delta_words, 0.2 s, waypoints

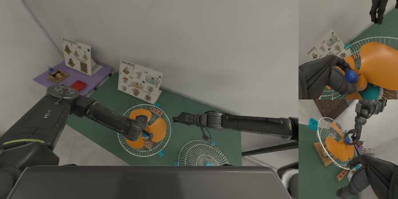R 191 576 241, -2 96 29, -96 -10 25, 64, tips 13 1 105, 19 77 106, 6 78 106, -8 34 56, -18 33 50. L -33 601 232, -1 100 0, -24 0 -97, 37, tips 13 -15 104, 20 -64 106, 5 -64 106, -8 -34 55, -18 -32 50. Base. Head 0 54. Camera 789, 0 81 58, 100 0 0

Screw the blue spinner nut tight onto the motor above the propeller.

R right 0t500500500i500500500m500501500r500500500l500500500 L right 0 tipaway 0 close 8t500495500i500506500m500506500l500500500 B500500500 E501500
